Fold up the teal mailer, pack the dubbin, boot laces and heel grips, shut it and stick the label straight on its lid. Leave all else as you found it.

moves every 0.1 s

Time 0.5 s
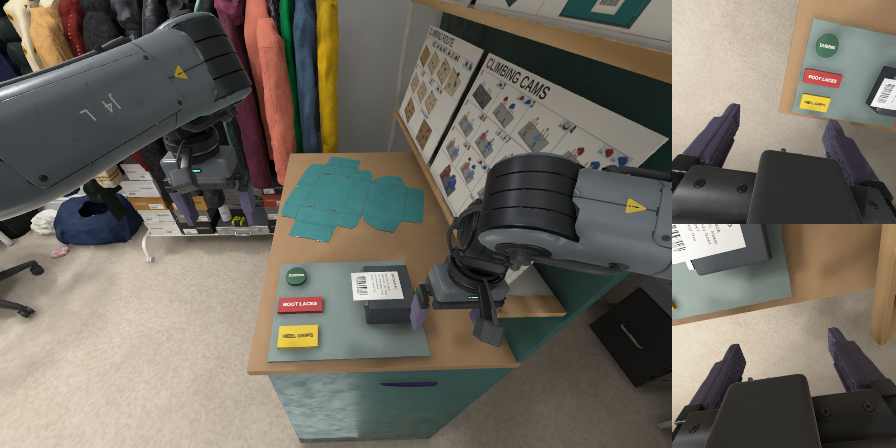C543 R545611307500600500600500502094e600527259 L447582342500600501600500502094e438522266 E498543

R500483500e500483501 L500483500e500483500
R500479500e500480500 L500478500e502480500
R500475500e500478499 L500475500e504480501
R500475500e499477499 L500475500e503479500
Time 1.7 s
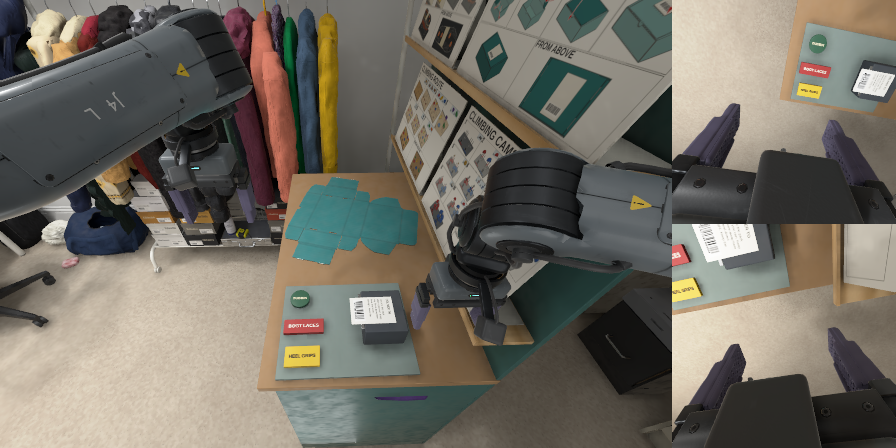C543 R545610307500600500600500502094e600527259 L447581342500600501600500502094e439522266 E498543

R500478500e500478500 L500477500e500478500
R500478500e500478500 L500477500e500478500
R500478500e500478500 L500478500e500478500
R500477500e499477499 L500477500e500478500
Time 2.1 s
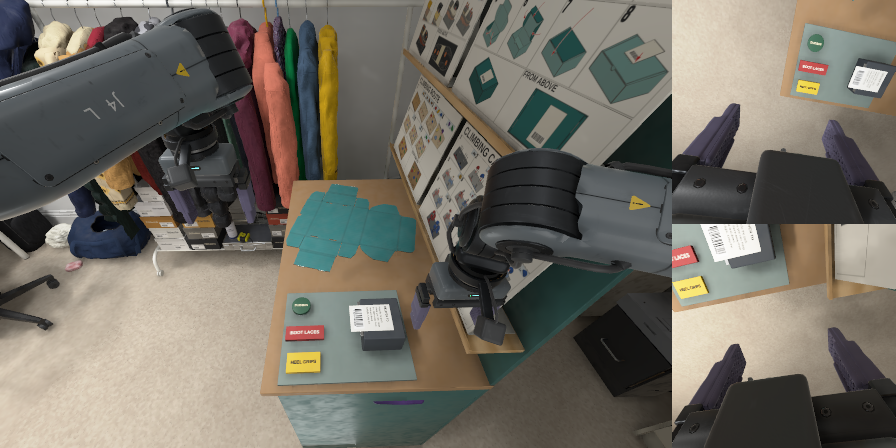C543 R545610307500600500600500502094e600527259 L447581342500600501600500502094e439522266 E498543

R500478500e500477499 L500478500e500478500
R500477500e500478500 L500477500e500478500
R500477500e500478500 L500478500e500478500
R500477500e500477499 L500477500e500478500
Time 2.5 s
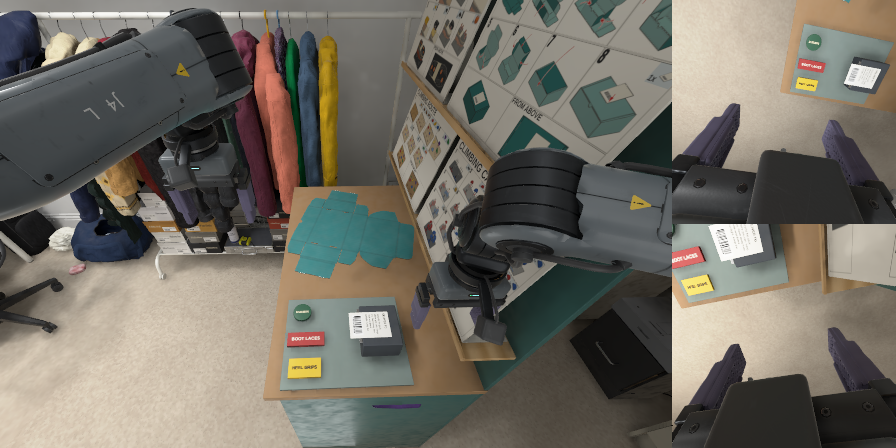C543 R545610307500600500600500502094e600528259 L447581341500600501600500502094e439523266 E498543

R500478500e499477500 L500477500e500478500
R500478500e500478500 L500477500e500478500
R500478500e500478500 L500478501e500479500
R500480500e500479500 L500481501e499479500
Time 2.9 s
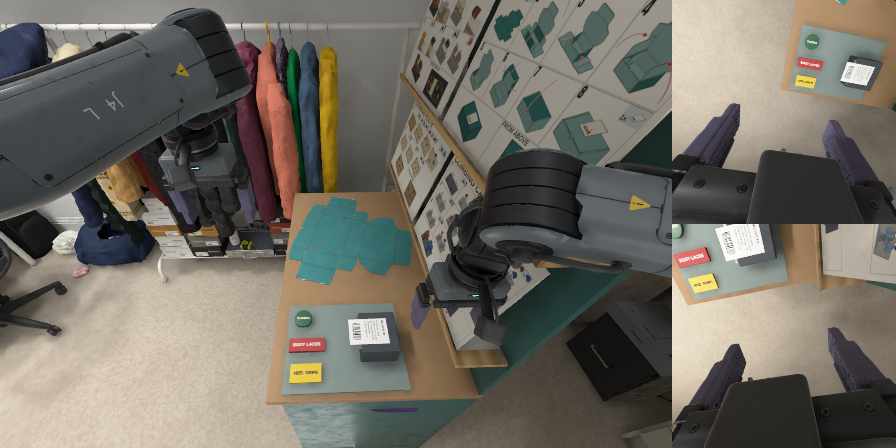C543 R545610307500600500600500502094e600528259 L447581342500600501600500502094e439523266 E498543

R500485500e500481501 L500485500e496479500
R500490500e500487501 L500489500e496485500
R500493500e500493501 L500493500e498492500
hold
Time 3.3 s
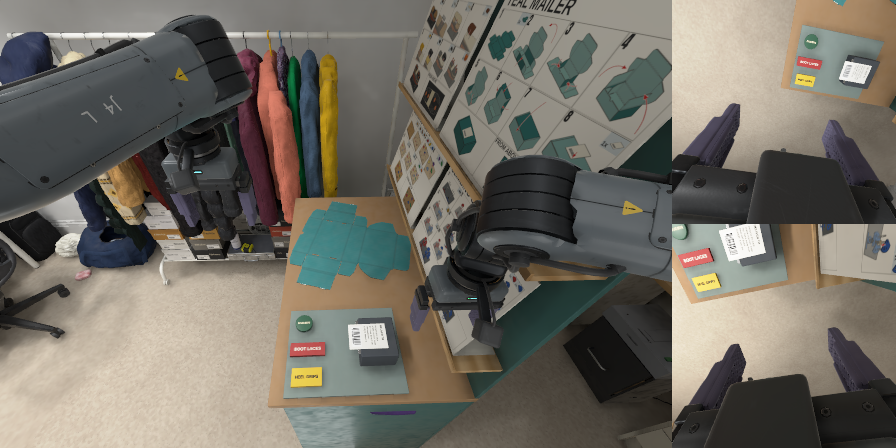C543 R545612307500600500600500502094e600528259 L447583342500600501600500502094e438523266 E498543

hold
hold
Re502504502
Re504510505
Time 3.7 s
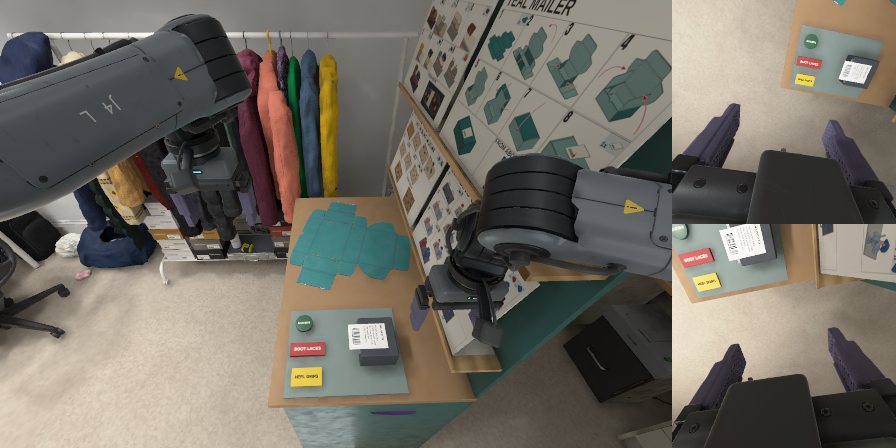C543 R545612307500600500600500502094e601529260 L447582342500600500600500502094e438523266 E498543

R500500500e505514506
Re503510505
hold
hold
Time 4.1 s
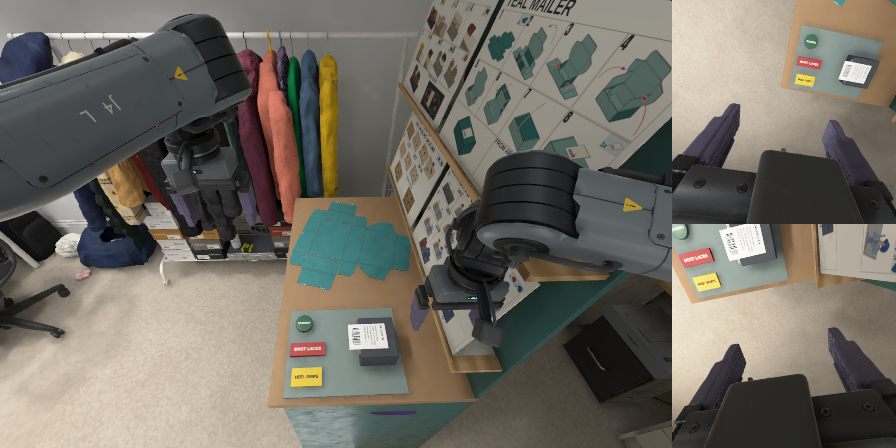C543 R545612307500600500600500502094e602533262 L447582342500600501600500502094e438523266 E498543

hold
hold
R500512501502499500492e502499498 L499513496502499499495e470498496
R500524502504498500500e504501498 L499526493504499498500e444498493
R500528501505498501500e506507500 L500529492506499497500e442503492
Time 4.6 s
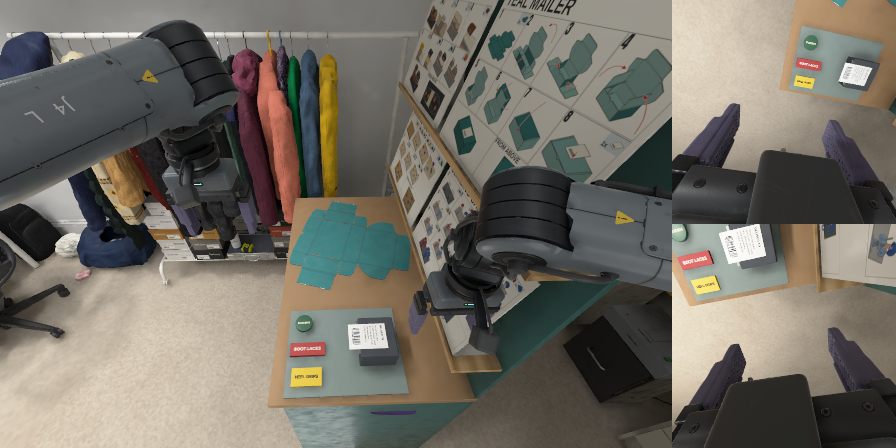C543 R545617307500600503600500503094e602533261 L447588340501600503600499503091e426523265 E498543

R501529503506498501500e508512502 L502529492507499496494e448508493
R501540503508497501500e509519505 L501541489508499495500e444517492
R501551504510496500483e509525508 L500552486510498494495e440525491
R502557504510495501500e509532510 L501559484511498493500e443532491
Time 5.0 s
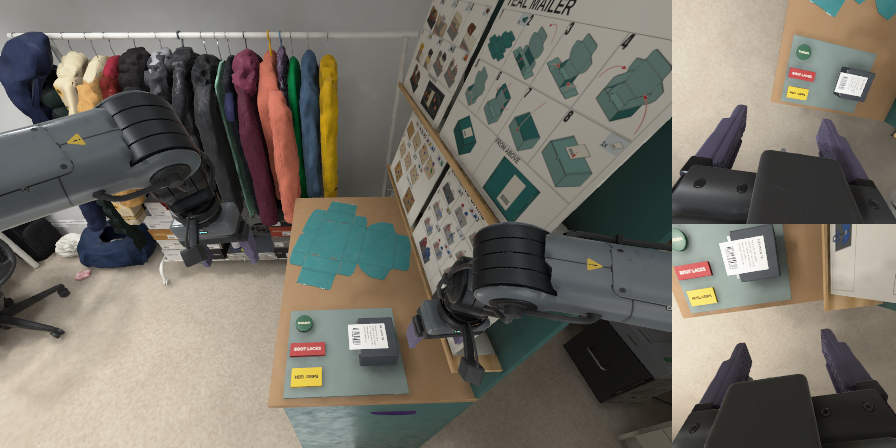C543 R545634309499599514600500508072e606541264 L447606335507599515600492504080e402530262 E498543

R501557505511495501489e512541509 L502560484512498493496e448542493
R501557505511496501500e513549508 L501561483512498493500
R501558504511496501492e510549506 L500561483511497493495
R501557505512495501500 L500560483511498493500e467547490
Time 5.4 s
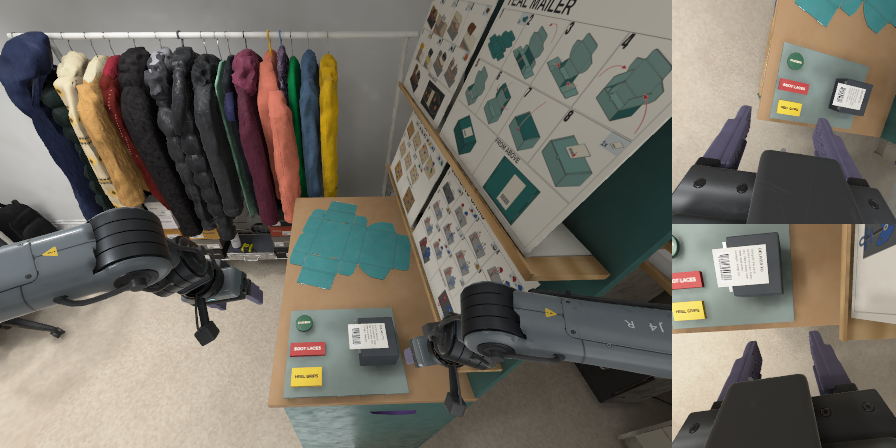C543 R546660311496596529599500514053e610560267 L448632328517593533598481506071e383547259 E498543

R502557505512495501492e510547498 L500560483512498494495e470551489
R502558504511495501500e509549495 L499561483512498494500e476548488
R502555504510496501500e506542495 L500560484511498493495e480543486
R502535503507497500500 L499561483511498493500e483543486
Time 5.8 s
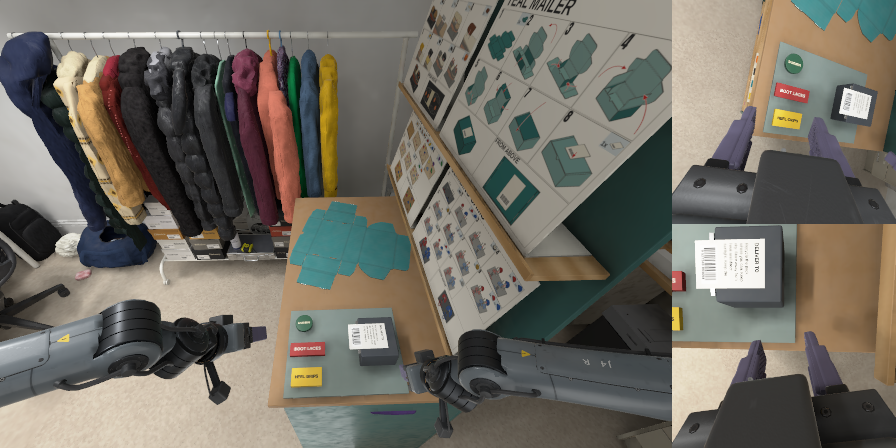C543 R546684313493590544598498521045e613579267 L448658321524584549595470505061e372567254 E498543

R501512501 L499561483512498494496e487544486
R500500502 L500561483512498494500e493544489
R500500501501500501500 L498559483511498494500e499544492
R500500500 L497538488507499497500
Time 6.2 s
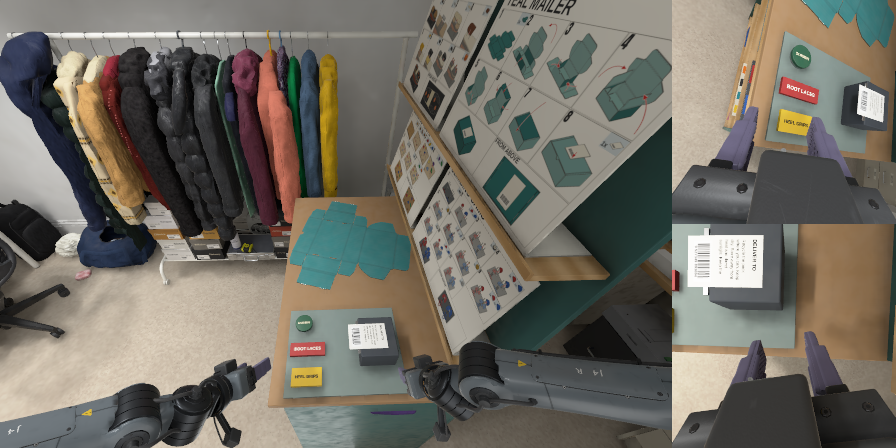C543 R546688314492588546598497522045e613582266 L448684314529572563592460503057e369586250 E498543

R500500500500500500500 L498515495
hold
hold
R500500499
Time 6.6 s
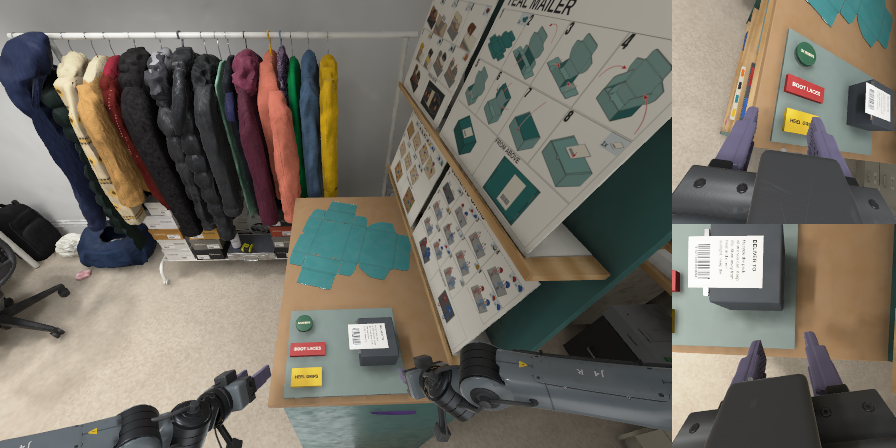C543 R546688313492588546598497522045e613582266 L448687313530570565591459502057e369589249 E498543

hold
Re503505497
Re509515491
Re511524486
